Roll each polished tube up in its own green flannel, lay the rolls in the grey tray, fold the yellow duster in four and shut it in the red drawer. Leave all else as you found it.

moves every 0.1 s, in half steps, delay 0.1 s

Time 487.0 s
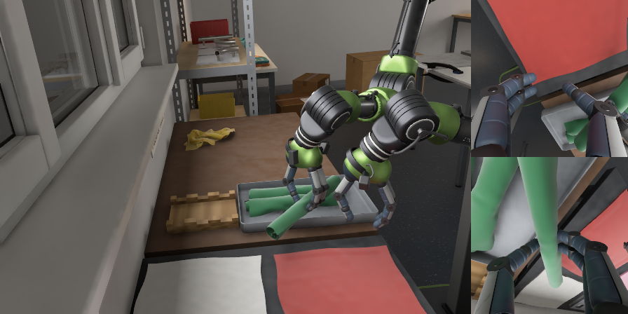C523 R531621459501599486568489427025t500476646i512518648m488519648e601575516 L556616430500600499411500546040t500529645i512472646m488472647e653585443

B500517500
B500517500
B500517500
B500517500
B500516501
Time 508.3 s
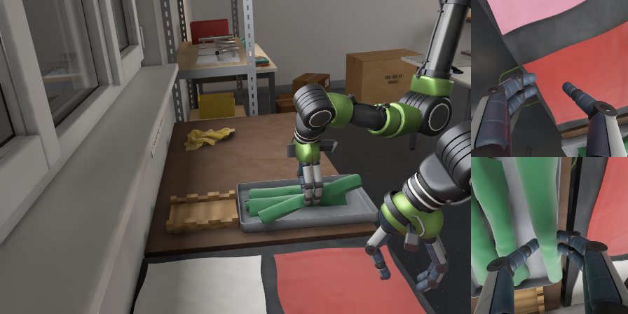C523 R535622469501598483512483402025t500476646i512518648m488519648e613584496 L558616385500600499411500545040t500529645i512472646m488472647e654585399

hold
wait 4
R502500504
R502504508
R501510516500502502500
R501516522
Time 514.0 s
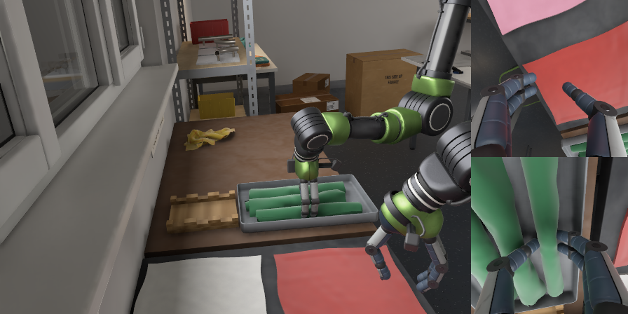C523 R535635475500599490500490401025t500476646i512518647m488519648e614584497 L558616385500600499411500545040t500529645i512472646m488472647e654585399

Rt500496500i500508500m500508499
Rt500495500i500508500
Rt500497500i500503500
Rt500499500m500501500
hold
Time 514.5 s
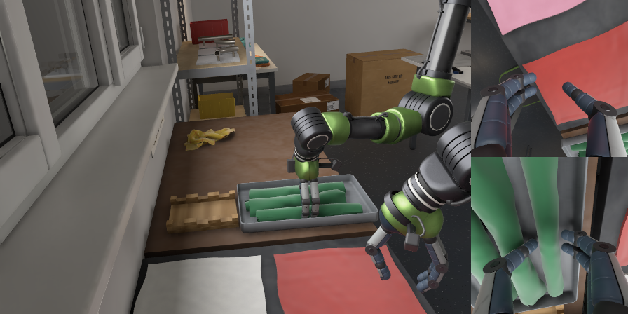C523 R535635475500599490500490401038t500472645i512527647m488527647e614584497 L558616385500600499411500545040t500529645i512472646m488472647e654585399

hold
R502496502
R502492502498498500500
R502486504496496500500
R502480504494492500500
R502472506494488500500
R502466508494484502500
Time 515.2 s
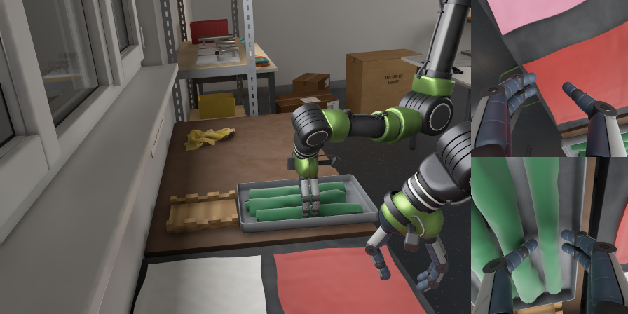C523 R535632476500599487503487401038t500472645i512527647m488527647e615584498 L558616385500600499411500545040t500529645i512472646m488472647e654585399

R504460510494478502500
R506456512494472504500
R509454516496466504500
R513456518498460506500
R519460523502458506500
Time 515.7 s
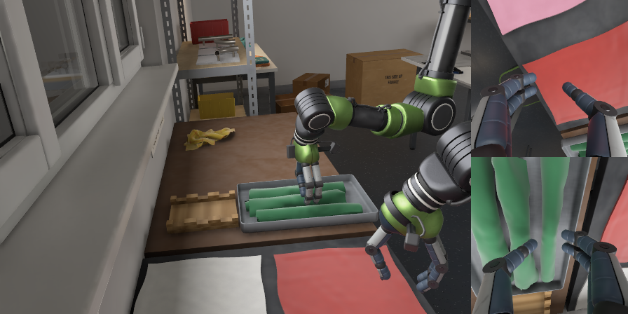C523 R536624478501599484522484404038t500472645i512527647m488527647e618585499 L558616385500600499411500545040t500529645i512472646m488472647e654585399

R525468525506456506500
R531476525508454504500
R535482527510454504500
R537484527512454504500
R537486527512456504500
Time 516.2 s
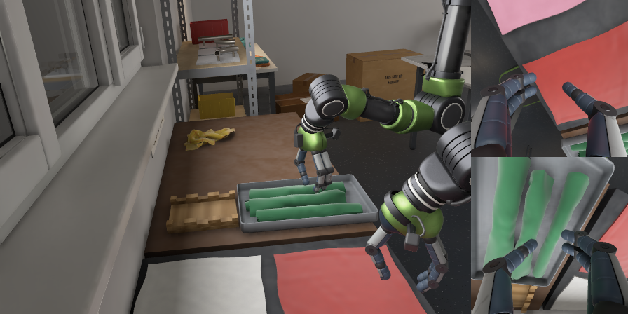C523 R541619483502599489550490414038t500472645i512527647m488527647e627586503 L558616385500600499411500545040t500529645i512472646m488472647e654585399

R539486527512456504500
R537486527512456504500
R535488525512458504500
R531490523510462504500
R525492517508470504500
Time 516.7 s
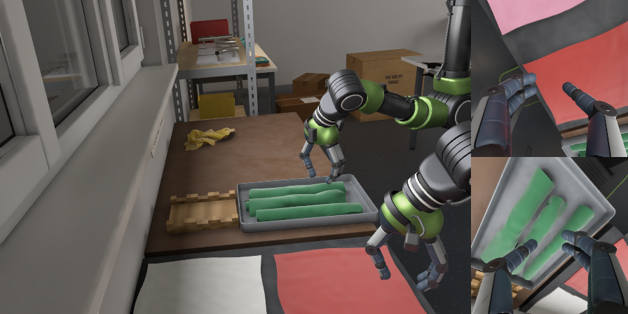C523 R548617488501600498573497432038t500472645i512527647m488527647e637586507 L558616385500600499411500545040t500529645i512472646m488472647e654585399

R520494513506480502500
R512496508504488502500
hold
R504498502
hold
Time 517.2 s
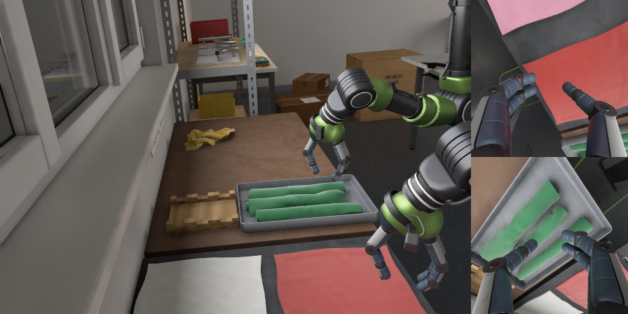C523 R550616490500600500579500439038t500472645i512527647m488527647e641586508 L558616385500600499411500545040t500529645i512472646m488472647e654585399

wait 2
B500497500
B500491500
B500484500
B500477500
B500471500
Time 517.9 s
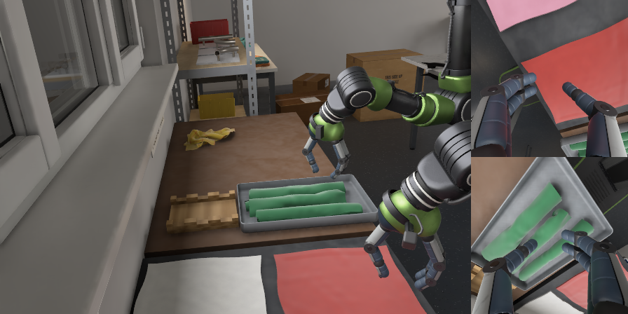C523 R550616494500600501579500439038t500472645i512527647m488527647e641586514 L558617389500600499411500545040t500529645i512472646m488472647e654585405

B500465500
B500459500
B500453500
B500448500
B500443500
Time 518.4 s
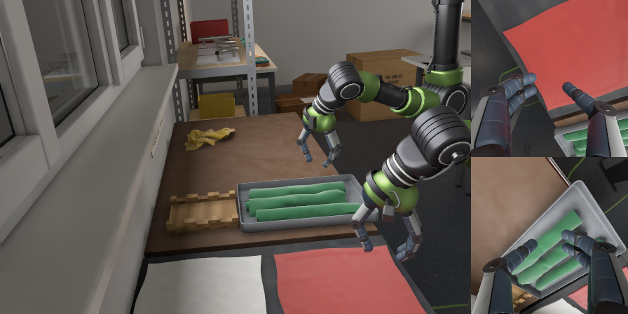C523 R549616515500600501579500439038t500472645i512527647m488527647e640586537 L557616410500600499411500545040t500529645i512472646m488472647e653585428

B500439500
B500436500
B500433500
B500430500
B500427500
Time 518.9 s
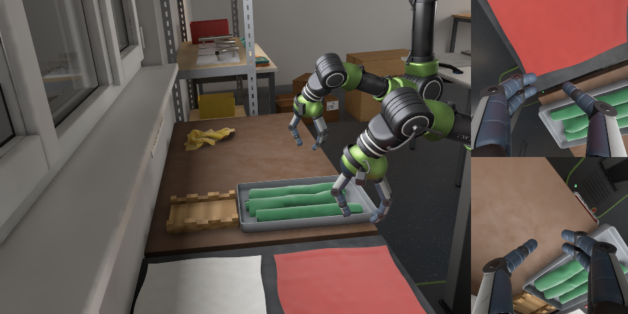C523 R548616548500600500579500439038t500472645i512527647m488527647e639586571 L556616444500600499411500545040t500529645i512472646m488472647e652585462

B500426500
B500425500
B500425500
B500425500
B500426500
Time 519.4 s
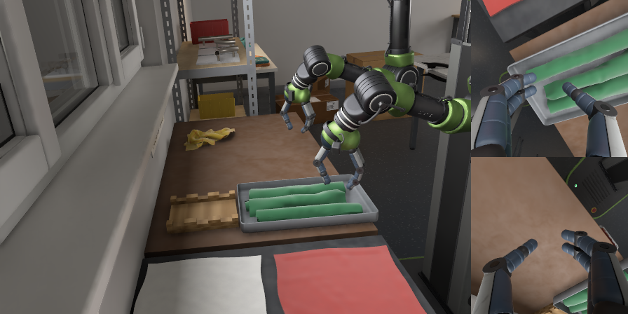C523 R546616588500600500579500439038t500472645i512527647m488527647e637586610 L555616483500600499411500545040t500529645i512472646m488472647e650585501

B499428500
B499430500
B500432500
B500436500
B500440500
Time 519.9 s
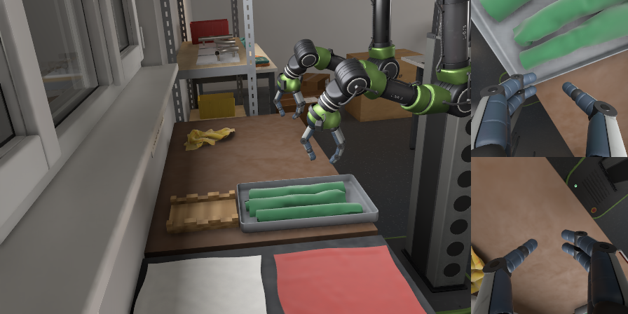C523 R545616625500600500579500439038t500472645i512527647m488527647e636586647 L553616521500600499411500545040t500529645i512472646m488472647e649585538

B500444500
B500449500
B500454500
B500460500
B500465500
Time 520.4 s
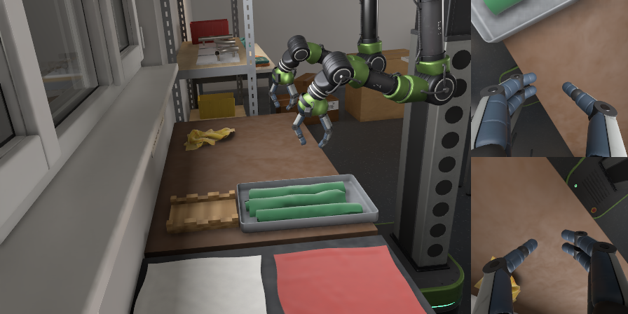C523 R544616653500600500579500439038t500472645i512527647m488527647e635586673 L552616548500600499411500545040t500529645i512472646m488472647e648585564

B500472500
B500478500
B500485500
B500492500
hold
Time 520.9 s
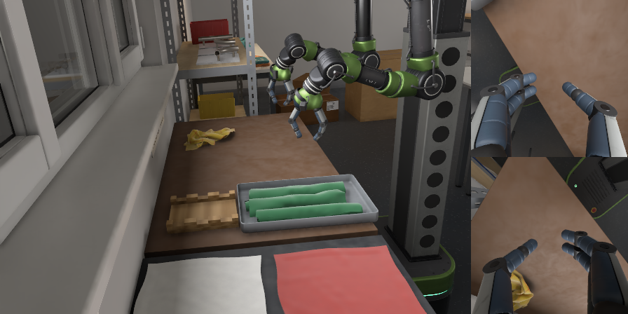C523 R544616665500600500579500439038t500472645i512527647m488527647e635586683 L552616560500600499411500545040t500529645i512472646m488472647e648585575

hold
hold
R502498500 L502498500
Re496510498 Le496510500
Re494520498 L502496502e492522498
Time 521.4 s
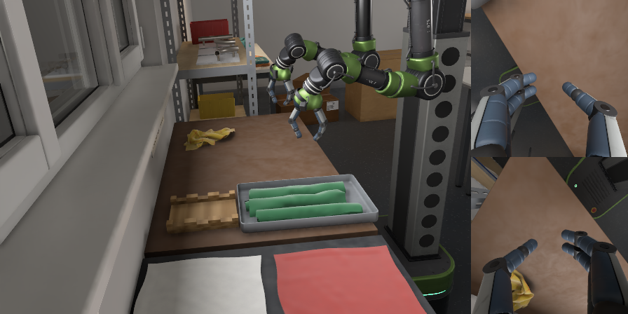C523 R544616665500600500579500439038t500472645i512527647m488527647e635586683 L552616560500600499411500545040t500529645i512472646m488472647e648585574

Re490532496 Le488534498
R502496500e486540493 Le484542495
Re482548493 Le482548495
Re478552491 Le478554493
Re474556491 Le474558493
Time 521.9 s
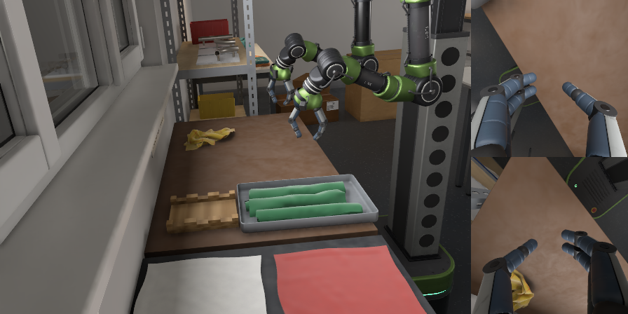C523 R544616665500600500579500439038t500472645i512527647m488527647e632594682 L552616560499600499411500545040t500529645i512472646m488472647e645593574

Re472558489 Le472560493
R502500500e472556489 Le470560491
Re472554489 Le470556491
Re474548489 L502500500e470550493
Re476540491 Le474542493
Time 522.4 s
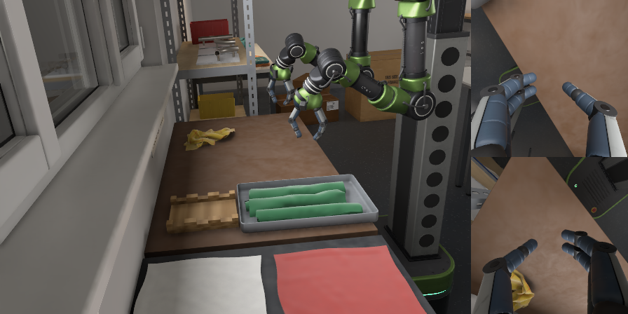C523 R544616665500600500579500439038t500472645i512527647m488527647e627604680 L552616560499600499411500545040t500529645i512472646m488472647e640604572

R502500500
Re486520495 Le486522495
hold
hold
hold
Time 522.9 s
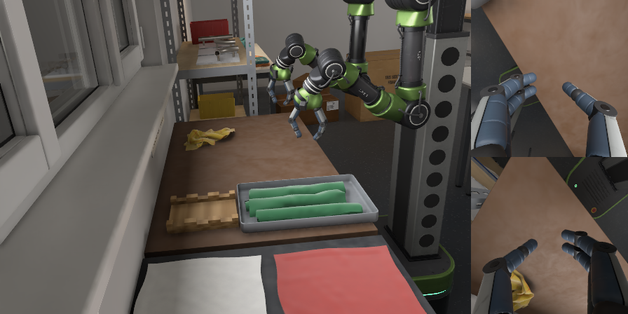C523 R544616665500600500579500439038t500472645i512527647m488527647e625608679 L552616560499600499411500545040t500529645i512472646m488472647e637608572

hold
R492500500500498500500t500502500i500498500m500498500 L492500506t500498500i500502500m500503500
R482500497t500505500i500495500m500495500 L480502513t500495500i500504500m500505500
R462502495500494500500 L459502523m500505500
R444504490500492500500t500505500i500495500m500495500 L441504534t500495500i500504500m500505500
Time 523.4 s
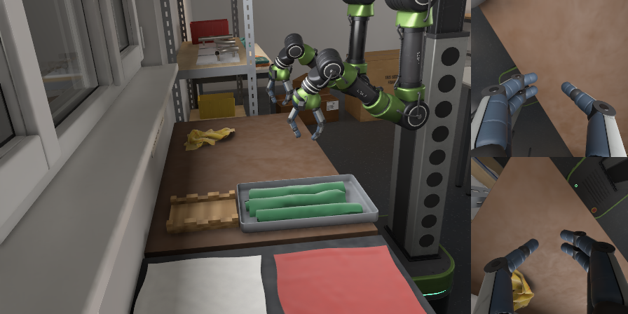C523 R541616664500600500580500440031t500476645i512523647m488523647e623608679 L549616562500600499411500545033t500526645i512474646m488476647e635608571

R426506487500488500500t500503499i500498499m500498499 L420504543t500496500i500504500m500504500
R413506483500486502500t500501500i500498500m500498500 L406506553500498500500i500504500
R405506482500484502500t500504499i500497499m500497499 L396506558i500501500
R401506482500482502500t500500501i500500501m500499501 L394506562t500492497i500506499m500507498
R399504482500482500500t500504499i500497499m500497499 L392506562t500498500i500501500m500502500
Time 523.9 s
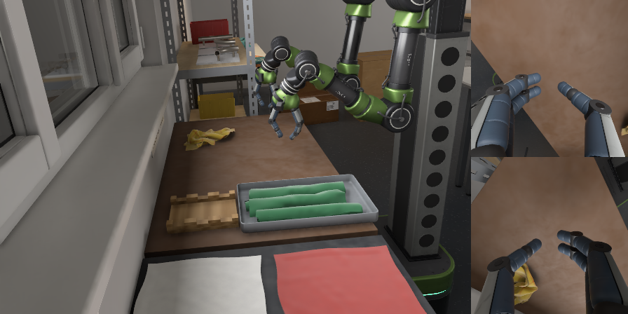C523 R523618661500600501586500448023t500480645i512520646m488520646e610607675 L529618572500600499410501545020t500518644i512480646m488482646e620608569

R399504482498484500500t500498501i500501501m500501501 L392506562t500494498i500505499m500505498
R399504482498484502500 L392504562502498502500t500503502i500499501m500497501
R399506482498484502500 L392504562t500503501
R399506482500482502500t500499500 L392504562
R399506482500484502500 L392506562
